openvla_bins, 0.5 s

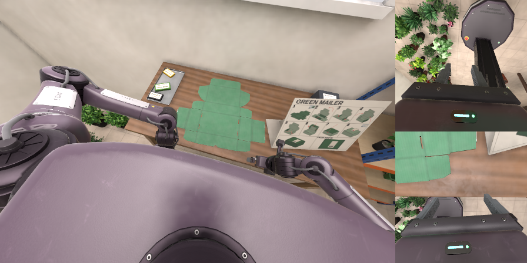R 314 153 654, 5 17 98, 98 18 -8, 110. L -157 168 645, -18 71 68, 96 29 -5, 50. Base. Camera 1558, 0 -41 -91

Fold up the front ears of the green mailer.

119 110 144 128 128 128 162 150 97 152 160 137 121 115 128 128 128
